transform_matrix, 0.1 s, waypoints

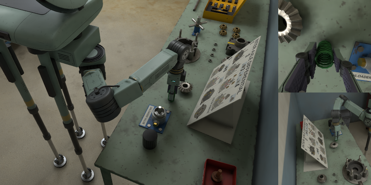R 597 64 49, 0 0 -100, 17 -99 0, 31. Camera 747 -686 865, -26 63 -73, 92 39 0
matrix: 0.986 0.166 0.001 0.597 0.166 -0.986 0.000 0.064 0.001 0.000 -1.000 0.049; gripper: 0.031

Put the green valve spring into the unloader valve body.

matrix: 0.986 0.167 0.002 0.597 0.167 -0.986 0.001 0.064 0.002 0.000 -1.000 0.057; gripper: 0.020
